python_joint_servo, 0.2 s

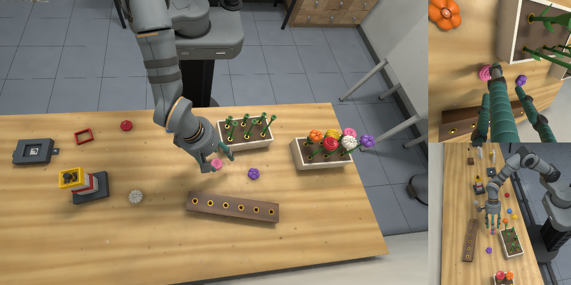R joints 67 -79 44 96 31 43 97, 535 69 67, 7 44 -90, -77 60 22, 66. Torso joints 711. Base. Camera 764 -32 730, -40 12 -91, 10 99 9
arm.servo_j([1.170, -1.383, 0.772, 1.679, 0.548, 0.755, 1.697])
arm.gripper.move(0.066)
torso.move(0.711)
base.move(0.000, 0.000, 0.000)

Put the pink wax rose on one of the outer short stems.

arm.servo_j([1.172, -1.385, 0.774, 1.679, 0.550, 0.753, 1.694])
